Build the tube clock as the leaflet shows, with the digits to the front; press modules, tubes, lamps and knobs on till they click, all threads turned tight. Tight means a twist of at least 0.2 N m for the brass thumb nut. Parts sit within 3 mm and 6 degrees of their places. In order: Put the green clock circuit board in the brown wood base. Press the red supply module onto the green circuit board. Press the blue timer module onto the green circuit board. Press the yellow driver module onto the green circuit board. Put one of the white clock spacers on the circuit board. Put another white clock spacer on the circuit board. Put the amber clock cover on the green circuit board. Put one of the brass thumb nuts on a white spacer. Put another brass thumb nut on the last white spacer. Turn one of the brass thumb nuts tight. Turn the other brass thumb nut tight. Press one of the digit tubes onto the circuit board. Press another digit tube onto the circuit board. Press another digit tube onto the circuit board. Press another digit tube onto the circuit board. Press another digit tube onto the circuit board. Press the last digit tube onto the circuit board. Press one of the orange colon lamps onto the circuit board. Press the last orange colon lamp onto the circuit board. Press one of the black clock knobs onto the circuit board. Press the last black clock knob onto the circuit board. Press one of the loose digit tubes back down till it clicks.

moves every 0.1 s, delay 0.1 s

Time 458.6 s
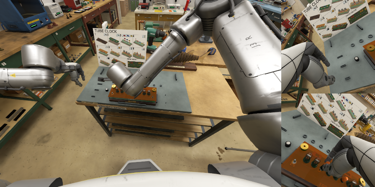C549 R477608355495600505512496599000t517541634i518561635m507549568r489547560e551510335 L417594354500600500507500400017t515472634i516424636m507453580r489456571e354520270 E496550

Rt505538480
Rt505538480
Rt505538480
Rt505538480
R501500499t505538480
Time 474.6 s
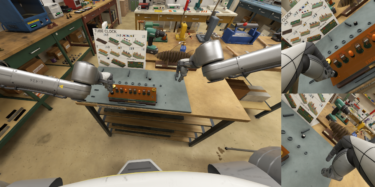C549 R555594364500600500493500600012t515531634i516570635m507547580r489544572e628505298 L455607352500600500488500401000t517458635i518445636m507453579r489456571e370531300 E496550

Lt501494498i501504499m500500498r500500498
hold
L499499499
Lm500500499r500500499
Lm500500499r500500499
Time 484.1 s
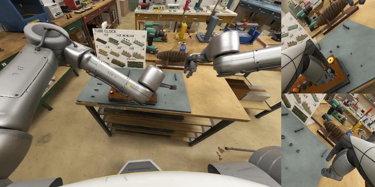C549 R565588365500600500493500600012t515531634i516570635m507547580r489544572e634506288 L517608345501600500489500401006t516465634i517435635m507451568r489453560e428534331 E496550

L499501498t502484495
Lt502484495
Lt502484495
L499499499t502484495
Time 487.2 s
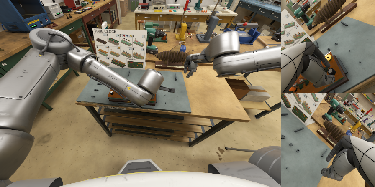C549 R565588365500600500493500600012t515531634i516570635m507547580r489544572e634506288 L517611345500600499488499401014t515470634i516429636m507452574r489455567e427536331 E496550

Lm500500502
Lm500500502
L500499499m500500502
Lm500500502
hold
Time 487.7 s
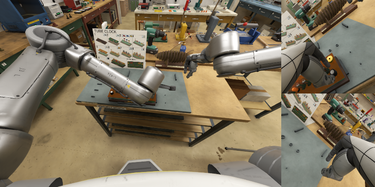C549 R565588365500600500493500600012t515531634i516570635m507547580r489544572e634506288 L517608345500600499488499401014t515470634i516428636m507452578r489457571e427535331 E496550

Lm500501501
Lm500501501
hold
Lm500500501
hold
Lt500499500i500502500
Lt501495500i500505500
Li500506500
Lt501495500i501506500
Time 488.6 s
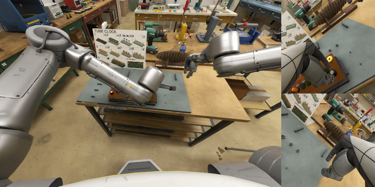C549 R565588365500600500493500600012t515531634i516570635m507547580r489544572e634506288 L517608345500600499488499401011t515469634i516430636m507453580r489457571e427535331 E496550

Lt501496500i501506500
Lt501496500i501506500
Lt500496500i500506500
Lt501496500i501506500
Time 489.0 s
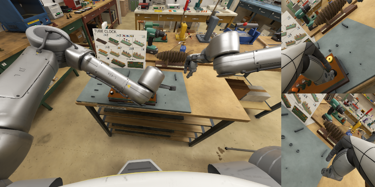C549 R565588365500600500493500600012t515531634i516570635m507547580r489544572e634506288 L517608345500600499488499401001t516463634i517438636m507453580r489457571e427535331 E496550

Lt501496500i501505499
Lt501496500
Lt501496500
L500500499t501496500
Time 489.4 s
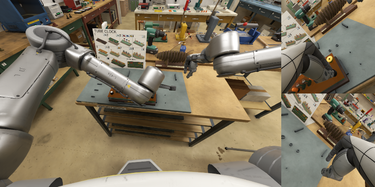C549 R565588365500600500493500600012t515531634i516570635m507547580r489544572e634506288 L517608345500600499488499401000t517458634i518444635m507453580r489457571e427535331 E496550

L500502499501500501500t501493497i501508497m500500499
L499505498t500496498i500506498m500500496r500500497
L499507498t500497499
L498509498i501505499m500500496r500500497
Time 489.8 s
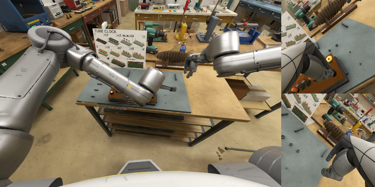C549 R565588365500600500493500600012t515531634i516570635m507547580r489544572e634506288 L517609345499600500488500401000t517457634i518444635m507453579r489457570e428536331 E496550

L498513498t500493498i501508498m500500497r500499498e501506501
L497516498499500500500t501492497i502509497
L498519498t501490496i502510496
Lt501488496i502511496
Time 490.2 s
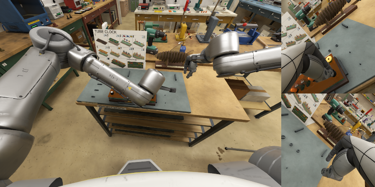C549 R565588365500600500493500600012t515531634i516570635m507547580r489544572e634506289 L517610345500600501488501401000t517457634i518445635m507453574r489456567e429536332 E496550

Lt501487496i502512496r500500499
L498513498t501485495i502513495
L498505498t502484495i503514494
L498498498t502484494i503515494m500500499r500500499
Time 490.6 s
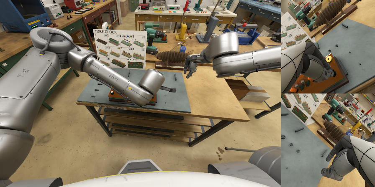C549 R565588365500600500493500600012t515531634i516570635m507547580r489544572e634506289 L518610346500600501488501401000t517457634i518446635m507453574r489456566e429536333 E496550

L498491498t502482493i502516493
L498490498t501490497i499505498m500500501r500500501
Lt501488497i499506498
Lt501488497
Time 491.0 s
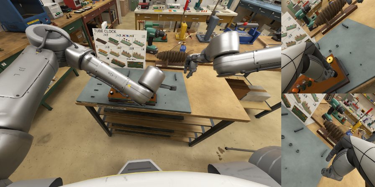C549 R565588365500600500493500600012t515531634i516570635m507547580r489544572e634506287 L517608344500600499488499401000t517458635i521448635m507453574r489456565e428534331 E496550

Lt503476491i504521490m500500499r500500499
Lt502481493i503518493
Lt502479492i503519492m500500498
Lt504480491i503520491m500500497r500499497
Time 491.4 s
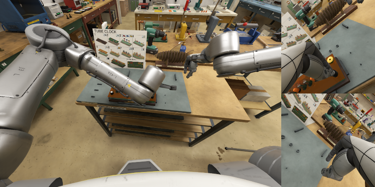C549 R565588365500600500493500600012t515531634i516570635m507547580r489544572e634506288 L517608345500600499488499401000t517456635i518445635m507453574r489456566e428534331 E496550

Lt501494498i499506498m500500497
Lt500498499i498501499m500499498
Lt501497498i500502499m500499500r500500501
Lt500497498i500501499m500500502r500501502
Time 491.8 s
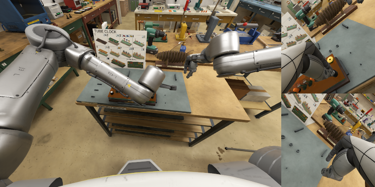C549 R565588365500600500493500600012t515531634i516570635m507547580r489544572e634506288 L517607345500600500488499401000t517457635i518445636m507453571r489455563e428534331 E496550

Lt501498499i500498500m500501505r500501504
Lt501496499i500499500m500501505r500501504
Lt501495499
L498498499r500500501
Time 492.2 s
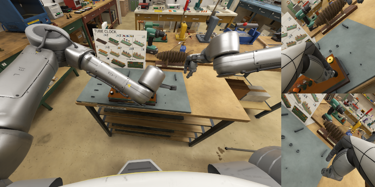C549 R565588365500600500493500600012t515531634i516570635m507547580r489544572e634506288 L517608345500600499488499401000t517459634i519446635m507453575r489456567e428534331 E496550

L492490500t500503500i499492502m500500501r500500501
L483480501500499500500t497518500i498476503m500500502r500500502
L469475503500498500500t496529499i498465501m500500504r500501503e471478491
L456474504500497500500t496525499i498470499
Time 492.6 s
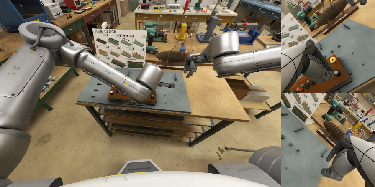C549 R565588365500600500493500600012t515531634i516570635m507547580r489544572e634506288 L514604345500600500488500401002t516464635i518439637m507453577r489456569e424532330 E496550

L449476505500497500500
L447479505500497500500t499504499r500500501
L446482506500497500500i500499499e450485475
L446483506500496501500e452486473
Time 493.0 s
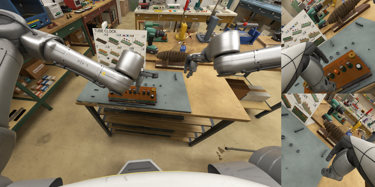C549 R565587365500600500493500600012t515531634i516570635m507547580r489544572e634506288 L495594347500600500492500400041t512488634i516410636m507453580r489457571e405523323 E496550

L446484506500496501500t500500501i500501500e453489470
L446486505500496500500t500499501e455493467
L445487505500497500500i500501500e455493463
L444487506500497500500e460494461
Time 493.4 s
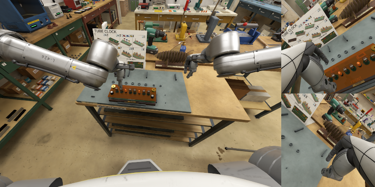C549 R565588365500600500493500600012t515531634i516570635m507547580r489544572e635506288 L473588350500600500498500400040t512488634i516411636m507453580r489457572e385519311 E496550

L444488506500496501500e462495460
L445489506500496501500e465495459
L446491506500496500500e470497460
L448493506500497500500e475498462
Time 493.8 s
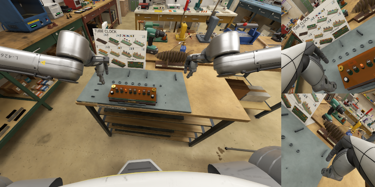C549 R565588365500600500493500600012t515531634i516570635m507547580r489544572e635506288 L450583353500600500502500400039t512487634i516411636m507453580r489457572e368516294 E496550

L457497504500497500500
L469500503
L484501502
L495500500
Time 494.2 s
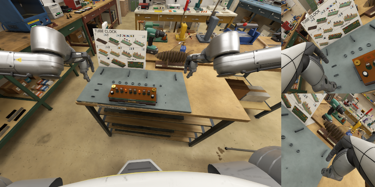C549 R565588365500600500493500600012t515531634i516570635m507547580r489544572e635506288 L432582355500600500506500400039t512487634i516411636m507453580r489457572e360516280 E496550

L500499499
hold
hold
hold
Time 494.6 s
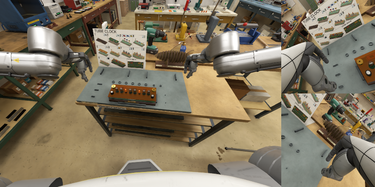C549 R565588365500600500493500600012t515531634i516570635m507547580r489544572e635506288 L431582356500600500506500400039t512487634i516411636m507453580r489457572e359516279 E496550

hold
L501499499
hold
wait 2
R488498497t500498500i500502500
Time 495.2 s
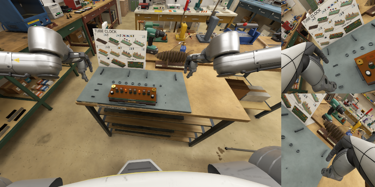C549 R565588365500600500493500600012t515531634i516570635m507547580r489544572e635506288 L431582356500600500506500400039t512487634i516411636m507453580r489457572e359516279 E496550

R474497494500501500500
R459499491500502500500
R451502489500503500500
R447505488500503500500e463492542
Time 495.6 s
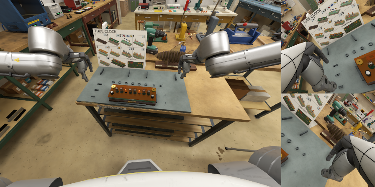C549 R553587362500600500495500600014t515529634i516572635m507547580r489544572e630505294 L431582356500600500506500400039t512487634i516411636m507453580r489457572e359516279 E496550

R447507488500503500500e457492543
R446508488500503500500e453496543
R447509488500503500500e451499540
R448511488500503500500e448501538
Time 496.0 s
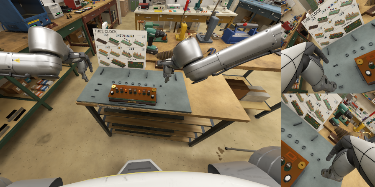C549 R532591358500600500500500600014t515529634i516572635m507547580r489544572e614502311 L431582356500600500506500400039t512487634i516411636m507453580r489457572e359516279 E496550

R449513488e446504535
R451517489500502501500e447509532
R456520490500502501500e449512527
R470521493500502500500e463517521
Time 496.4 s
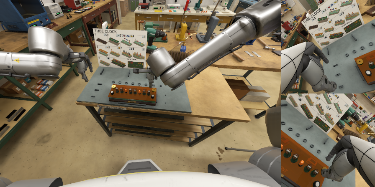C549 R511597353500600500503500600014t515529634i516572635m507547580r489544572e592503326 L431582355500600500506500400039t512487634i516411636m507453580r489457572e360516279 E496550

R485519495e478516513
R496512497
hold
hold
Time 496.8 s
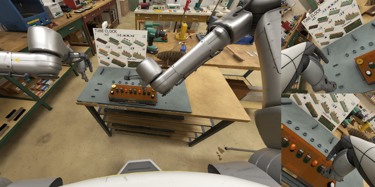C549 R505604352500600500505500600014t515529634i516572635m507547580r489544572e581508331 L431582355500600500506500400039t512487634i516411636m507453580r489457572e360516279 E496550

hold
hold
hold
R502499500
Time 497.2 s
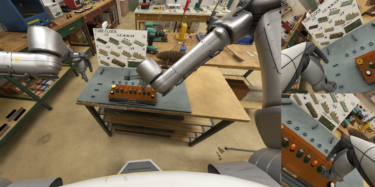C549 R505604352500600500505500600014t515529634i516572635m507547580r489544572e581508332 L431582355500600500506500400039t512487634i516411636m507453580r489457572e360516279 E496550

hold
R502500499
R502500499
hold
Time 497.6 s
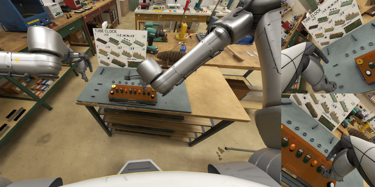C549 R505604352500600500505500600014t515529634i516572635m507547580r489544572e581508332 L431582355500600500506500400039t512487634i516411636m507453580r489457572e359516279 E496550

hold
R501502499500500501500
R501506499
R501510499
R501511499
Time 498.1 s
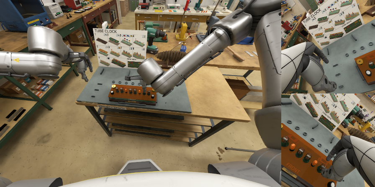C549 R505605352499600500504500600014t515529634i516572635m507547580r489544572e582510332 L431582355500600500506500400039t512487634i516411636m507453580r489457572e360516279 E496550

R501512499
R501511498
R501509499
R501505499
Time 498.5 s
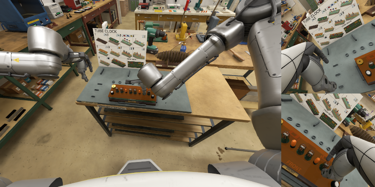C549 R505610352500600500505501600014t515529634i516572635m507547580r489544572e581514334 L431582355500600500506500400039t512487634i516411636m507453580r489457572e360516279 E496550

R501502499
hold
hold
Rt501504500i500497500
Rt501506500i500495500
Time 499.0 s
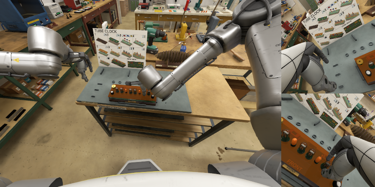C549 R505612352499600500505500600014t515529634i516572635m507547580r489544572e581516334 L431582355500600500506500400039t512487634i516411636m507453580r489457572e360516279 E496550

Ri500495500
Rt501504500i501495500
Rt500499500i501495500
Ri500497500
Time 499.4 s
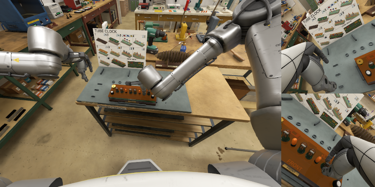C549 R505612352499600500505500600007t516533635i517566636m507547580r489544572e581516334 L431582355500600500506500400039t512487634i516411636m507453580r489457572e360516279 E496550

Rt501512496i501489496m500500499r500500499
Rt503524492i504479491m500500496r500500497
Rt504532487i506471486
Rt503531488m500500497r500500497
Rt503530488m500500497r500500497
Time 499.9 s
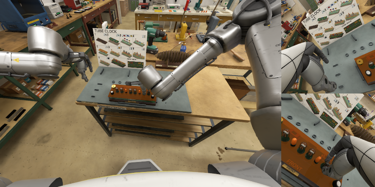C549 R505612352499600500505500600004t516535634i517564635m507547576r489544569e581516334 L431582355500600500506500400039t512487634i516411636m507453580r489457572e359516279 E496550

Rt503530488m500500497r500500497
Rt503530488m500500497r500500497
Rt503530488m500500497r500501497
R501499499500502500500t503530488m500500497r500501497
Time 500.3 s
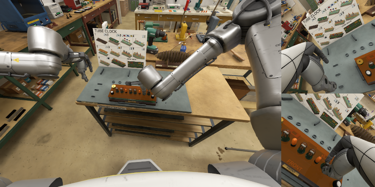C549 R505612352499600500504500600004t516535634i517564635m507548573r489544565e581516334 L431582355500600500506500400039t512487634i516411636m507453580r489457572e360516279 E496550

R501499499501504500500t503527489i505475489m500500497r500501497
R501499499501506500500t502524491i504478491m500500497r500501497
R501499499500507500500t502526490i504477490m500501497e492498502
R501499499500507500500t503529489i505474488r500501499
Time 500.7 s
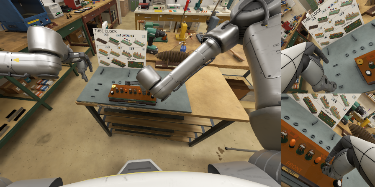C549 R505612352499600500510500599005t516535634i517564635m507548569r489545561e580516335 L431582355500600500506500400039t512487634i516411636m507453580r489457572e360516279 E496550

R501499499500506500500t503530488i505472487
R501499499500504500500t503530488
R501499499500502500500t503530488
Rt503530488
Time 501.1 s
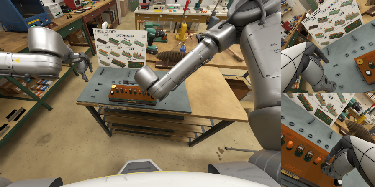C549 R505612352499600500517500598005t516535634i519564635m507549568r489546560e577516335 L431582355500600500506500400039t512487634i516411636m507453580r489457572e359516279 E496550

R500499499t503530488
Rt503530488
Rt503530488
R500499499500501500500t503530488
R500499499500506500500t503530488
R500499499500511500500t503530488
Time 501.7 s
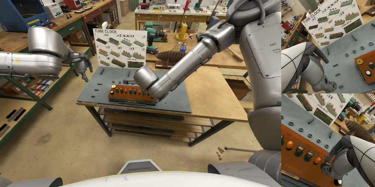C549 R505612352500600500519500598005t516535634i519564635m507549568r489546560e577516335 L431582355500600500506500400039t512487634i516411636m507453580r489457572e359516279 E496550

R500499499500514500500t503530488
R501499499500515500500t504530488
R501500499500514500500t504530488e486500502
R501500499500512500500t504530488
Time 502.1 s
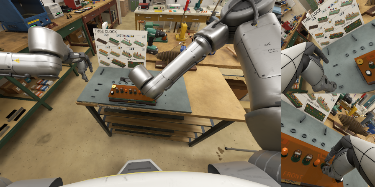C549 R505612352499600500538500593005t516535634i519564635m507549568r489546560e573516336 L431582355500600500506500400039t512487634i516411636m507453580r489457572e360516279 E496550

R501500499500508500500t504530488
Rt504530488
Rt504530488
Rt504530488
